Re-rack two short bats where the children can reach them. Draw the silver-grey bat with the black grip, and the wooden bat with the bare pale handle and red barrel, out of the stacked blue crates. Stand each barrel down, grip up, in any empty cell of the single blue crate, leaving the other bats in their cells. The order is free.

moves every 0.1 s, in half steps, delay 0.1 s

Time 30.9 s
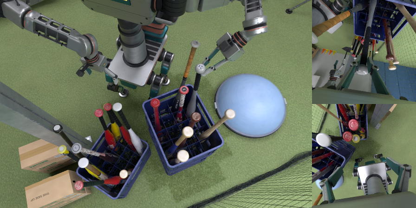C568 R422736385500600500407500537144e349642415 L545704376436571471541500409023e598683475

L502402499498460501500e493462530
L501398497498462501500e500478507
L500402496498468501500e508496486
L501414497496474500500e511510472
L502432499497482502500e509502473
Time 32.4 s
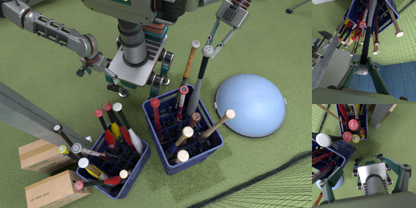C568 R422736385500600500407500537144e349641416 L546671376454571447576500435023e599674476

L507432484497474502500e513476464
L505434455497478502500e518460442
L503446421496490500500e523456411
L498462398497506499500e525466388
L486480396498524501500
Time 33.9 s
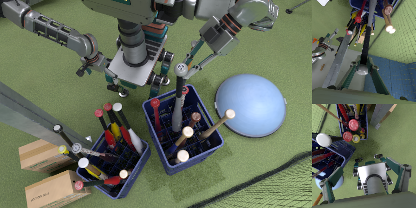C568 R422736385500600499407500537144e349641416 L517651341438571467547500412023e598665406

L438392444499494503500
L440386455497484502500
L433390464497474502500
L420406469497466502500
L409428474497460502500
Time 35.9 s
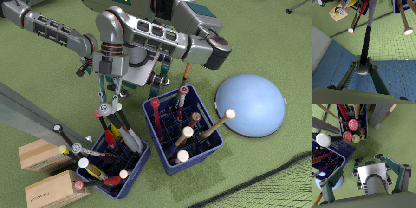C568 R422736385500600500407500537144e349641415 L453666315485570430598500479023e542651357

L467624480500502500500e479584485
L465624484500508500500
L467624488500514500500
L467626497500522500500
L472626501502526499500
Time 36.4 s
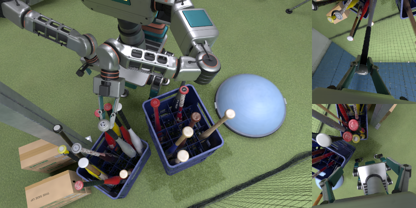C568 R422736385500600500407500537144e349641416 L445694310483570430597500477023e538670354

L486626499502528499500
L500622496502528499500
L513610490499526498500
L521590485499522498500
L523564484499516498500
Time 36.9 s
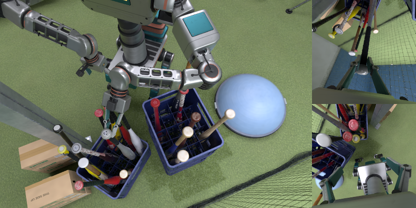C568 R422736385500600500407500537144e349641416 L442722309470570435591501458023e545689358

L519544488499510498500
L510522494
L506508499502502499500
hold
hold
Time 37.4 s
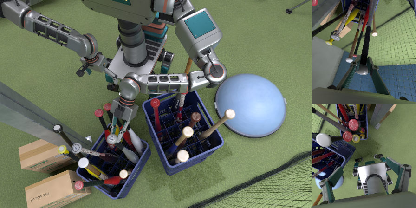C568 R422736385500600500407500537144e349641416 L446732307466570438587499451023e551693362

L500496500498500501500
hold
hold
L499512503500504500500
L499526503500508500500
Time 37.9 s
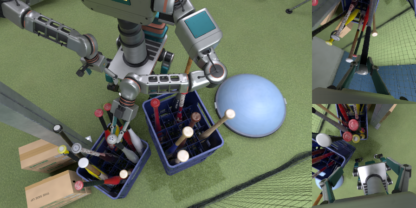C568 R422736385500600500407500537144e349641416 L446732306465570438587500451023e552693362

L499544503498512501500
L498554504499516498500
L492560502499518498500
L487562498500520496500
L483562496501522497500e497512502
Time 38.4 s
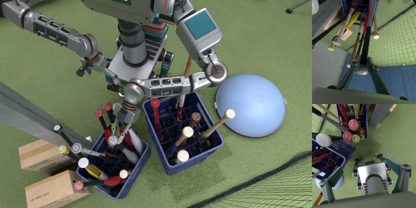C568 R422736385500600500407500537144e349641416 L445741307460570441582499443023e554697364

L478560495501524494500
L474560495502526496500
L470558493501528494500
L470556493501530494500
L469556491503530493500
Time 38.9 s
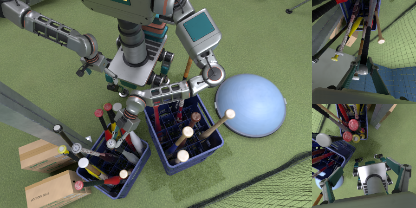C568 R422736385500600500407500537144e349641416 L440756305452572450570498429023e552700364

L467556492503528493500
L465556493503528493500
L468556494503528493500
L471556492503528493500
L476554491502528496500
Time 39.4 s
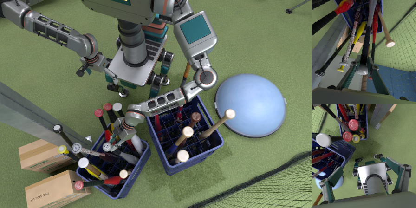C568 R422736385500600500407500537144e349641416 L433769304445575463553497415023e544702362

L481552493501528497500
L488542496501522497500
L492530498499516498500
hold
L500504500497504499500
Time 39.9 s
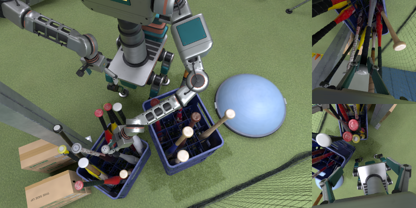C568 R422736385500600500407500537144e349641416 L428780302441577476536499407023e536705360

hold
hold
hold
L501502497500502500540
L501502497500502500540
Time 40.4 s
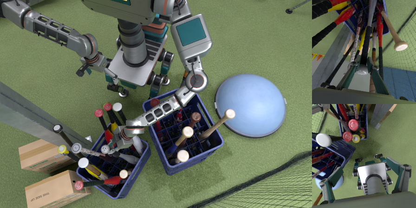C568 R422736385500600500407500537144e349641416 L428780302440577477534499406023e536705360

L500502500498500501540
L499502503497500499540
L501500502499500498532
L500500500500500500500
hold
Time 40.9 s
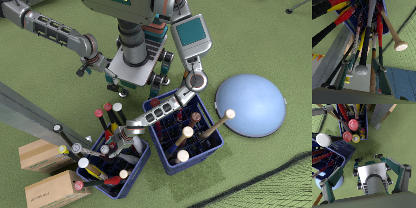C568 R422736385500600500407500537144e349642415 L428781302440577477534498406065e536706360

hold
L502498499
L510490501
L519478505500502500500
L534462510500504500500
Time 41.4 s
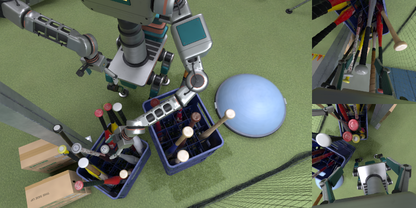C568 R422736385500600500407500537144e349641415 L429780302440577477534498406078e536705361

L543448513e551464504
L552436515500504500500
L553424517501504497500
L544416515502504496500
L534406510503504493500
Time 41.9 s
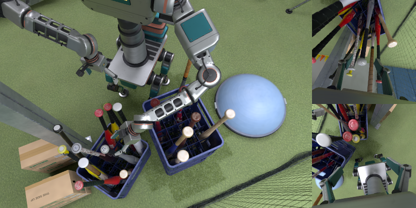C568 R422736385500600500407500537144e349641416 L439767305440577478532498405078e548698362

L524406509503504493500
L520410506505502492500
L515430505503502493500
L510450501
L504474502
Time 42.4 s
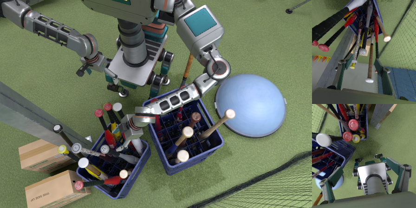C568 R422736385500600500407500537144e349641416 L444748307443580481530498405078e554688362

L501488502502500499500
L500496500
hold
hold
hold
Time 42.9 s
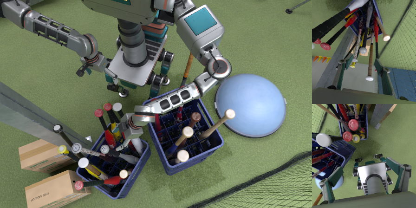C568 R422736385500600500407500537144e349641416 L445746307444581481530499405078e554686362

hold
hold
hold
hold
hold
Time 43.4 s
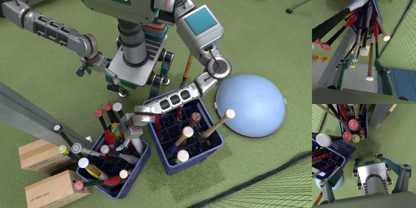C568 R422736385500600500407500537144e349641416 L445746307444581481530499405078e554686362

hold
hold
hold
hold
hold
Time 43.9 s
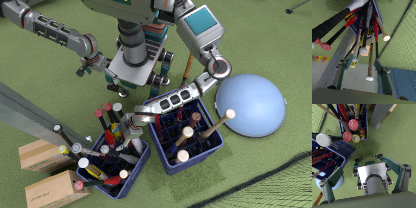C568 R422736385500600500407500537144e349641416 L445746307444581481530499404078e554686362

done
